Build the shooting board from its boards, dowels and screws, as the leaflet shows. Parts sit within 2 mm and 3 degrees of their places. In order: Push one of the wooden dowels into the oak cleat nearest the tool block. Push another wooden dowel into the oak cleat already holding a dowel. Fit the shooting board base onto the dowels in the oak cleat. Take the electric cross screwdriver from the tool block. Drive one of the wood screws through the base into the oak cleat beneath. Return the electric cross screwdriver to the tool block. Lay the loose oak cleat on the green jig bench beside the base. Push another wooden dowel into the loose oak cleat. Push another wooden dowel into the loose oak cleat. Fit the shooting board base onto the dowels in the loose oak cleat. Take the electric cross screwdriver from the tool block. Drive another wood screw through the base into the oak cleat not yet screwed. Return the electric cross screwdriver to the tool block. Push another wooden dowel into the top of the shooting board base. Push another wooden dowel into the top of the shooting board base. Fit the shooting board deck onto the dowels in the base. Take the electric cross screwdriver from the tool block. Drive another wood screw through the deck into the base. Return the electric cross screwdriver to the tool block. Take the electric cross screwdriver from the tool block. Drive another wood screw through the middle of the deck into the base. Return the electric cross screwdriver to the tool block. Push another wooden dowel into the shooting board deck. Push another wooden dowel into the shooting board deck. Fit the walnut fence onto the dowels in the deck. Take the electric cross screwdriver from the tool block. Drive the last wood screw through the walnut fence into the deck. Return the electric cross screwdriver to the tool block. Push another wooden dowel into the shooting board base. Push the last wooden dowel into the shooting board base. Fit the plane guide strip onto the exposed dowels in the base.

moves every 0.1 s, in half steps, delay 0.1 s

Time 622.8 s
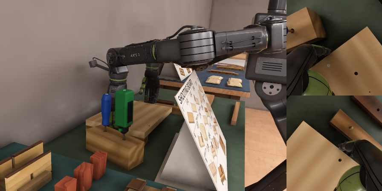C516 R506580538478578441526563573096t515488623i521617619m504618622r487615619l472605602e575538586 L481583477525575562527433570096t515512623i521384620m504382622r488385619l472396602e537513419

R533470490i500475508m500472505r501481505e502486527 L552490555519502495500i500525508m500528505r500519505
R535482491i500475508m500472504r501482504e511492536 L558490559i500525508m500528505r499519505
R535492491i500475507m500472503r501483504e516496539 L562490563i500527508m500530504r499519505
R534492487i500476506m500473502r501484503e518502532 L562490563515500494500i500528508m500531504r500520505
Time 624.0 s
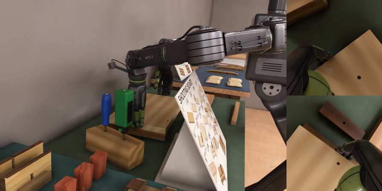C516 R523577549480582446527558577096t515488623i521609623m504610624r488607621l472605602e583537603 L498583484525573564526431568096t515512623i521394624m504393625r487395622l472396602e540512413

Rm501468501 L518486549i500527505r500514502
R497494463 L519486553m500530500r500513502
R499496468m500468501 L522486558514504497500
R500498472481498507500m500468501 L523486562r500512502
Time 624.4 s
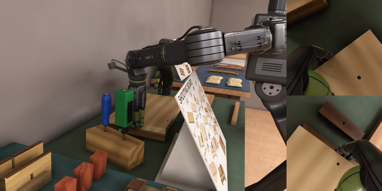C516 R524578550481582446527557577096t515488623i521608624m504608625r488606622l472605602e584537604 L498583485525573563526432568096t516512623i521393624m504393625r487395622l472396602e540512414

R499500475479498508500m500468501 L524486564514502497500
R497502469480498510500m500467501 L522486558512502498500
R495500463480498510500 L519486553i500528505r500511502
R495498459r501485502 L519486551
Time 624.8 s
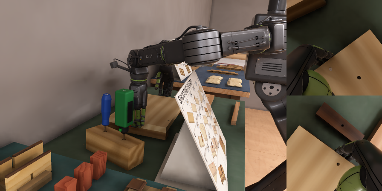C516 R524579553480580444528559576096t515488623i521607624m504608625r487606622l472605602e587538606 L498583487524575562527434570096t516512623i521393624m504393625r487395622l472396602e539512415

R495496459482498509500r501486502 L521488550m500531500
R494494460 L521488550r500510502
R494492462m501468500 L521486552515504494500i500529505
R494492462r501487502 L521486552
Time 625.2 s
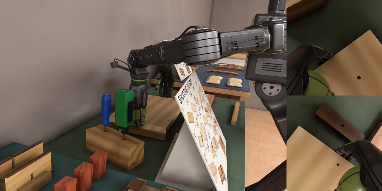C516 R525580554479580444528560575096t515488623i521607624m504607625r488605622l472605602e587539607 L499584488525575561527434570096t516512623i521393624m504392625r487395622l472396602e538512416

R494492460r501488502 L521486550516502496500
R493492458m500468500 L520488548r500509502
R492492456482496509500 Lm500532500
Rr500489503 Li500530505
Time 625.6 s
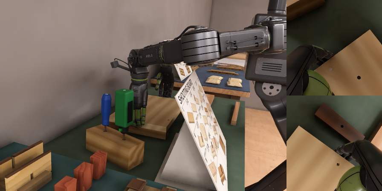C516 R525580554479580444527560575096t515488623i521607624m504607625r488605622l472605602e588539607 L499584488524575561526434571096t516512623i521393624m504392625r487395622l472396602e538512416

R493490458 L520486548516504496500r500508502
R494490460 L519488546
R496496472483500506500r501489502 L514490531514502497500m500533500
R499500485485502506500i500474505 L506494517513498495500
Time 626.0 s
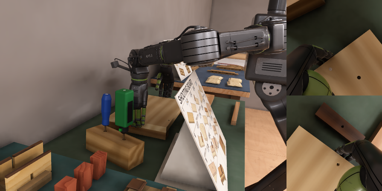C516 R525580554479580443527560575096t515488623i521606624m504607625r487605622l472605602e588539607 L499584488525575561527434570096t516512623i521394624m504393625r487395622l472396602e538512416

R502500499489502506500r501491502 L501496504511496496500r501506502
R503498508491502505500r500496501 L499494496508498499500
R502490506i499485503m500480500r500501500 L497484499i499521503m501522498r500497499
R500480500i499491502m500487500r499508498 L500476504i499513502m501514499r499493498
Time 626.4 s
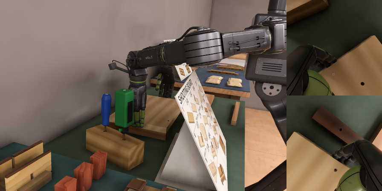C516 R526581558478579442528562573088t515488623i521592628m504591626r488596624l472605602e591540609 L497584484523575562525434570088t516512623i522409628m504410627r488401624l472396602e539513414

R500466496i500497501m500492500r500509498 L501464508i499507501m501508499r499493498
R500456496i500501500m500496500r500507498 L503456508i499503500m500503500
R500460494i500506499m501500500 L505460507i500493499m500492501e499482498
R501470497t500511501i500507497m500492498r500495499l500496502 L502470506i500481496m499480500
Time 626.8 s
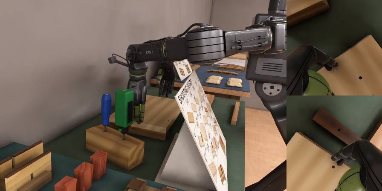C516 R526574557477577440527564572086t515488623i521591628m504586627r488606622l472605602e590537610 L497577485524573564525432569083t515512623i520415629m505414626r487394622l472395602e540510413

R501482497501490504500t500517501i500500497m500493498r500488500l501491505 L504480516i501480496m499481499
R500492500503476509500t500515501i500496498r500488500 L506484528i501486496m500488498
R500498500508458516500t500513500i500492499m500498500r500488500l500494503e505486513 L511482547502500499500
R501498497512444521500t500513500i500489500r500488500l500492503 L514480567504500499500m500498500
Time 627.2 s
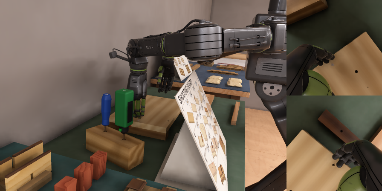C516 R525572557480577439515564576065t515504624i521590625m504579625r488594622l473596606e590536611 L498574489524573564525431568096t515512623i521396625m504395625r487394622l472395602e539509415

R503496497513438523500t500506500i500494500m500500501r500487500l500489503 L514478574i500499500
R503498497513436523500t500511499i500495500m500496499l500487502 L514476574502500499500
R501498497513434525500t500503500i500496500m500499500r500497500l500495500 L514476574502500499500
R502496495513436525500t501513498i500491499m500496499r500498500l500496499 L516478571504500499500
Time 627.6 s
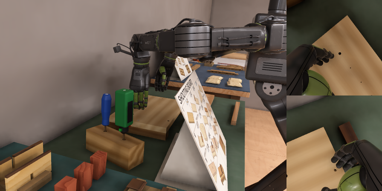C516 R526572556495581441468555577047t515517624i521581625m504576625r488580622l472582610e592534615 L500569505525571566524430567096t516512623i521394624m504394625r487394622l472395602e534508423

R502496495513436523500t502529492i500482497m500493498e513488519 L516478573
R502498493513436523500t499497500i500501500m500502500l500498500 L514478574e480490554
R502498495513436525500 L514478574502500499500e481488558
R504496494513436525500t499482504 L514480572504500499500
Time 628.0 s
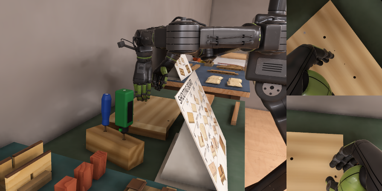C516 R526573555507587451422536552037t515523623i521575625m504576625r488578622l472580609e596531620 L503565523525570567524428565096t516512623i521394624m504394625r487394622l472395602e528507438

R504496492513436525500 L514490574
R504498492513438523500 L516502573504500499500
R504498492513436523500 L514506574
R505498492513436523500e512486515 L514510574504500500500
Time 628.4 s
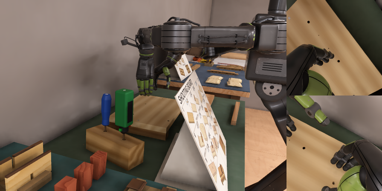C516 R527572554511592463403519517047t515516625i521578625m504578625r488578622l472580609e599530622 L506564537526568569523427564096t516512623i521394624m504394625r487394622l472395602e526508447

R513502489513436525500 L514510574
R523508487513436525500 L516510573502500499500
R534514483513436523500 L516510573504500499500e503504571
R541516478513436523500 L514512574
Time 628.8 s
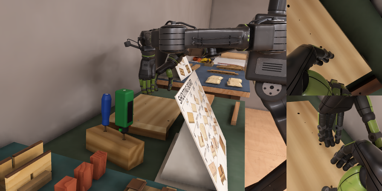C516 R531575551507598479406500465047t515516625i521578625m504578625r488578622l472580609e603528626 L509567556527566570523425562096t516512623i521394624m504394625r487394622l472395602e526510466

R543516478513436523500 L514510572
R541520478513438523500 L515512569504500499500
R536518482512446521500 L511514558
R530516484511454517500 L508516544
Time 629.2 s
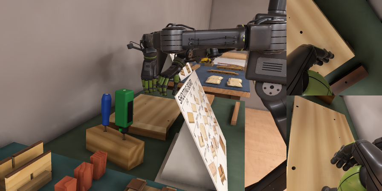C516 R539579548497599489432490428047t515516625i521578625m504578625r488578622l472580609e606529628 L511570571528565571522424561096t516512623i521394624m504394625r487394622l472395602e528513480

R519520489506472511500 L506516523
R508524493501488504500 L504518505
R505522496 L500516496
R504516499502500499500 L500514494
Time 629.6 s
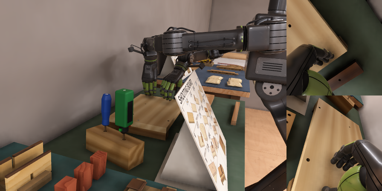C516 R541583547493599491442489419047t515516625i521578625m504578625r488578622l472580609e607530627 L512574574528565571522424561096t516512623i521394624m504394625r487394622l472395602e530514484

R502514499502500499500 L500512496500498500500
R502516499 L502516495
R502520499 L502518495
R503524501 L502520495499500498500i499497499m500497499
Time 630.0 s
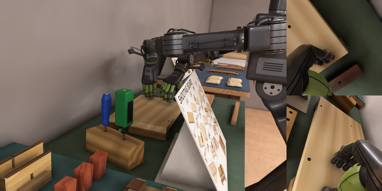C516 R541585547493599492443490419047t515516624i521578625m504578625r488578622l472580609e607531627 L512576573526565571522424561096t516512623i522398625m504397626r487394622l472395602e530516483

R504526500 L500524496i499495498m500496499
R504530500499500498500 L502526495m500494499r500498499
R503532501t500499500 L502528495499500496500i499492497
R503536501e504508499 L502532495i499490496m500492499r501495499
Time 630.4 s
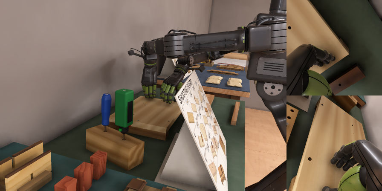C516 R541586547494600493443491419046t515516624i521578625m504578625r488578622l472580609e606531627 L512578573526566571522425562096t516512623i521401626m504399626r487397622l472395602e530517484

R504536500 L502532495i499488496m500490499
R505538502t501499501 L502534495i499486495m500489498r501493498
R503538503497500499500 L502534495500498496500i498484494m500487498
Rt502499502 Li498483493m500486497r500491497
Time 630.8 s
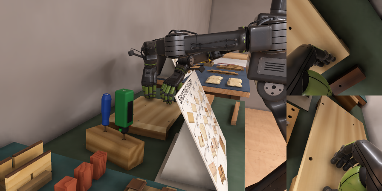C516 R542587547494600493443491419046t514517623i521578625m504578625r488578622l472580609e606530627 L512578573526566570522425562096t515512623i522402627m504400626r488398623l472395602e531517485

Li498481493m500485497r500490497
Rt503498502 Li498480492m500484497r500490497
Li498480491m500483497r500490497
Rt503497502 Li497479491m500483497r500489497
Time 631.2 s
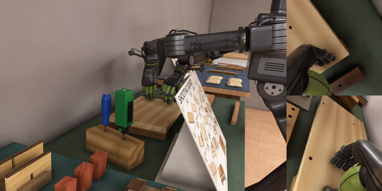C516 R542587547494600494443492419046t514517624i521578625m504578625r488578622l472580609e606530626 L512578573525566571522425562096t515512623i522400626m504398625r488396622l472395602e531517485

R503538501 Li497479491m500482497
Rt503497502 Li497479490m499482496r500489497
Li497479490m499482496
Rt503496502 Li497478489m499482496r500489497
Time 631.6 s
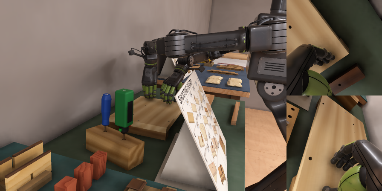C516 R542586547494600494443492418046t514517624i521578625m504578625r488578622l472580609e605530626 L512578573526566570522425562096t515512623i521398625m504396625r488394622l472395602e531517485

Lm499482496
Li497478488m499482496r499490496
Lm499481496r499490496
Li497478488
R503536503t504496500 L500536489
R503508503t504495500 L500508487i498478488m499481496
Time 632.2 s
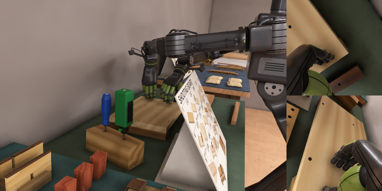C516 R542586547494600494443492418046t514517625i521578625m504578625r488578622l472580609e605530626 L512578574526566571522425562096t515512623i521396625m504395625r488393621l472395602e531517485

R503476501 L500478487i498478488m499481496e491482482
R501448497 L498454490r499496498
R502436495t499501499 L502442493i501500500r500506502
R507456495t497503499 L507456495i502512506m500510502r501509503
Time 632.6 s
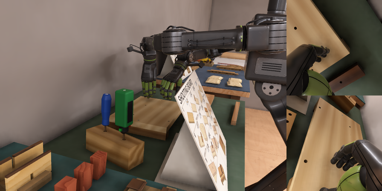C516 R541580547495600492443491419050t518512625i521578625m504578625r488578622l472580609e606528628 L511571572527566570520425563096t515512623i519378616m503377622r487384618l472395602e530513483

Li502514507m501516504
Li501509504m501514503
Li501502501
hold
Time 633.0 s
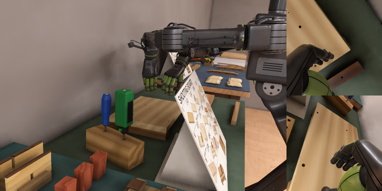C516 R542576547495600492443490419047t515515624i521578625m504578625r488578622l472580609e606526628 L512568572527565571520424562096t515512623i521395624m504392625r488393621l472395602e529511482

Lm500501500
R502498495 L502498495
R500500496 L502500493
R500500496
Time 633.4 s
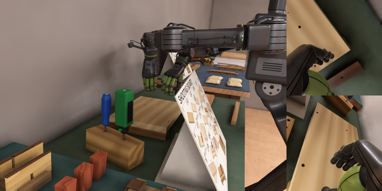C516 R542576547495600492443490419047t515515624i521578625m504578625r488578622l472580609e606526628 L512568572527565571520424562096t515512623i521394624m504393625r488393621l472395602e529511482

hold
hold
hold
B496502504
B485507515
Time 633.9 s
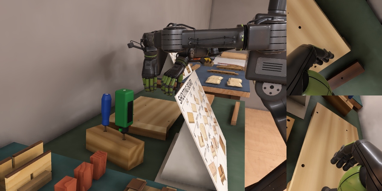C516 R542577547495600492443490419047t515515624i521578625m504578625r488578622l472580609e606526628 L512568572527565571520424562096t515512623i521394624m504393625r488393621l472396602e529511481

B471514528
B460519538
B455521543
L504494493 B459519539
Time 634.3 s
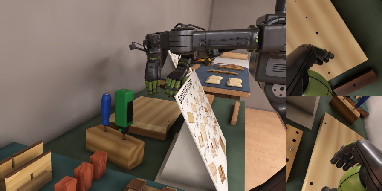C516 R547577532496600491449490415047t515515624i521578625m504578625r488578622l472580609e605526617 L515569555522565572515424564096t515512623i521394624m504393625r488393621l472395602e539511465

B470515529
B485507514
hold
hold
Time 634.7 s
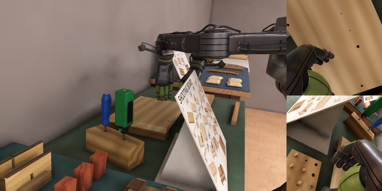C516 R557576512495600492457491410047t515515624i521578625m504578625r488578622l472580609e606526604 L524567532515565575510424564096t515512623i521394624m504393625r488393621l472395602e554511447

hold
hold
hold
hold
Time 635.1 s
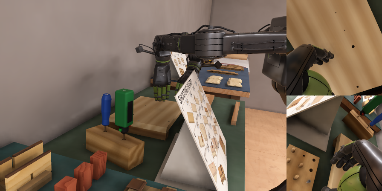C516 R555577515496600491456490411047t515515624i521578625m504578625r488578622l472580609e606526605 L522569535515565574510424565096t515512623i521394624m504393625r488393621l472395602e553511448

hold
hold
hold
R502478500 L501478496t500494501i500503501m500504500r500505500l500502501
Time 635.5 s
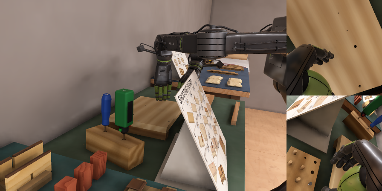C516 R556577514496600491456490411047t515515624i521578625m504578625r488578622l472580609e606526605 L522568534515565574510424565096t515512623i521394624m504393625r488393621l472395602e554511448

R504458509500506500500 L499458486499506504500t500484501i500512501m500512500r500513500l501509505
R508460549502526500500 L486452452496524513500t500485501m500512500r500513500
R514478591502544498500 L476458417494544522500t499488500i500512500m500512500r500513500l500506503
R515490615501554496500 L468464398491554526500i500504500m500505500r500506500l500508503
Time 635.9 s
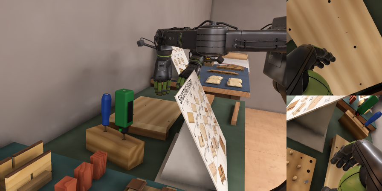C516 R557570522495600493445491417047t515515624i521578625m504578625r488578622l472580609e614522611 L520561527520568571522427564076t516497624i521406625m504405625r488406621l472404606e553506440

R515494617501556496500 L467470394489556529500i500505500m500505500r500505500l500503501e501474422
R513494618502558498500 L465472393492556530500t500496500i500501500m500501500l500505502e505472422
R513496618502556498500 L467470392491556528500t501484499i500507500m500504500
R513494618501556496500 L469472394489556529500t501494500i500503500m500502500
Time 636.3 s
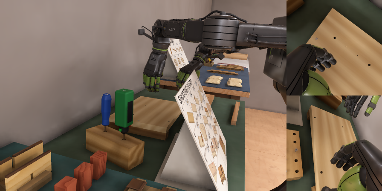C516 R559569544495600495418493442047t515515624i521578625m504578625r488578622l472580609e630518619 L514555507530577557557438554066t515492624i521411625m504411625r488412621l472409608e553502426

R515494615501556496500 L467472396489558529500t500505500i500501500m500502500
R513494616504556497500 L467472396491558528500
R513496618503556495500 L469470394491556528500e530486425
R513494618503556495500 L469470394490556531500
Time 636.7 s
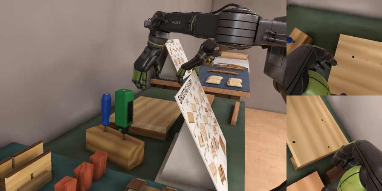C516 R561569570496600497402496481047t515515624i521578625m504578625r488578622l472580609e647513623 L507550484533587537586456527062t515490624i521414625m504413625r488413621l472411609e558499409

R515494617503556495500 L471472394490558531500
R513494608502552498500 L471472394491558528500
R510494594502544498500 L471472396491556528500
R508496570502534498500 L471472394489556529500
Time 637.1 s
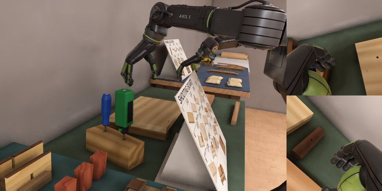C516 R564568598499600499403499526047t515515624i521578625m504578625r488578622l472580609e658507624 L499544457523596516597479485064t515493624i521414626m504413625r488413621l472411609e568499391

R507496546502522500500 L471474396489556529500e538502454
R504498522502512500500 L475476403491552526500
R502498508 L479478412492546524500
L485490436493534518500
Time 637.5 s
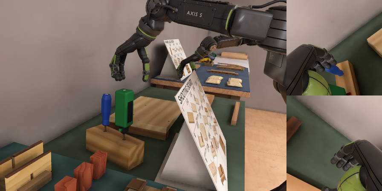C516 R565568607500600500408500540047t515515624i521578625m504578625r488578622l472580609e659507624 L492538435507600503586496449064t515493624i521414626m504413625r488413621l472411609e574500382

L491498463496522511500
L497500484
L501500496498502502500
L502498500
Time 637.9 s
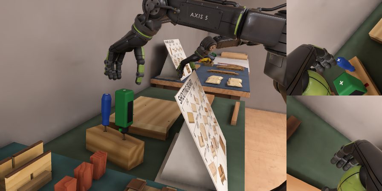C516 R565568607500600500408500540047t515515624i521578625m504578625r488578622l472580609e659507624 L490538428500600500578500438064t515493624i521414626m504413625r488413621l472411609e576501381

hold
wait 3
L502496502
hold
hold
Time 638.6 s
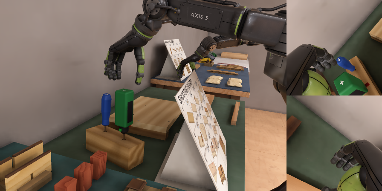C516 R565568607500600500408500540047t515515624i521578625m504578625r488578622l472580609e659507624 L490538428500600500578500438064t515493624i521414626m504413625r488413621l472411609e575501381

hold
L502510500502494500500
L500522502502488498500
L500540502499484496500
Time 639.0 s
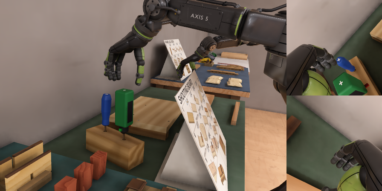C516 R565568607500600500408500540047t515515624i521578625m504578625r488578622l472580609e659507624 L490540428500600500580500440064t515493624i521414626m504413625r488413621l472411609e576501381

L500552502499484496500
R502498502 L502560500
L502558500e500516500
L502554500e502512500
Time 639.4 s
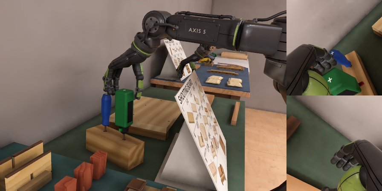C516 R565568607500600500408500540047t515515624i521578625m504578625r488578622l472580609e659507624 L490553429503600500585498447064t515493624i521414625m504413625r488413621l472411609e576505381

L502548500t500495500i500505500m500505500r500505500l500503500
L502536500
L504524499t500495500i500505500m500505500r500505500l500503499
L502510500t500496500i500505500m500505500r499505500l500503500
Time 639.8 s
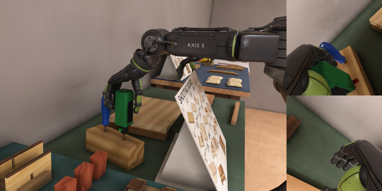C516 R565568607500600500408500540047t515515624i521578625m504578625r488578622l472580609e659506624 L490561429503600500585498447056t515489624i521418626m504417625r488417621l472415610e576507381

Lt500496500i500505500m500505500r499505500l500504500
Lt500496500i500505500m500505500r500505500l500505500
Lt500496500i500505500m499505500r500505500l500504500
Lt500496500i500505500m499505500r500505500l500504500
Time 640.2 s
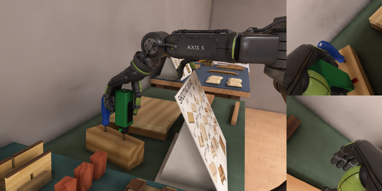C516 R565568607500600500408500540047t515515624i521578625m504578625r488578622l472580609e659506624 L490562429503600500585498447045t515484624i521424626m504423625r487423621l472420609e576508381

Lt500496500i500505500m500505500r500505500l500505500
Lt500501500i500506500m500505500r500505500
Lt500499500i500501500m501500500r500506500l500505500
Lt501480496i500509498m500503499l500506500
